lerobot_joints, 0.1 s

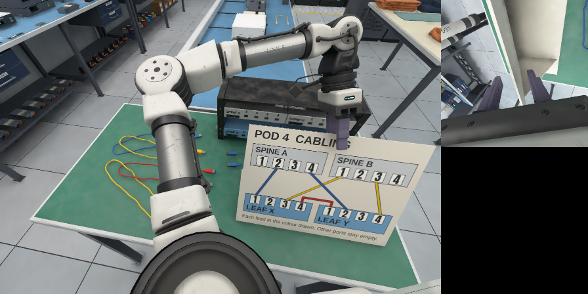R joints -11 105 80 99 -139 -91 12, 495 -341 252, -54 -8 -84, 82 -29 -50, 44. Torso joints 683. Base. Head -10 50. Camera 246 -14 591, 63 -11 -77, -18 -98 0
{"j1.pos": -11.3, "j2.pos": 105.1, "j3.pos": 79.7, "j4.pos": 99.5, "j5.pos": -139.4, "j6.pos": -91.0, "j7.pos": 12.5, "grip.pos": 40, "t1.pos": 683.4, "forward.pos": 0.0, "left.pos": 0.0, "turn_left.pos": 0.0, "pan.pos": -10.1, "tilt.pos": 50.0}

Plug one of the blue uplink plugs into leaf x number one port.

{"j1.pos": -11.3, "j2.pos": 105.1, "j3.pos": 79.7, "j4.pos": 99.5, "j5.pos": -139.4, "j6.pos": -91.0, "j7.pos": 12.5, "grip.pos": 4, "t1.pos": 683.4, "forward.pos": 0.0, "left.pos": 0.3, "turn_left.pos": 0.0, "pan.pos": -10.2, "tilt.pos": 50.0}
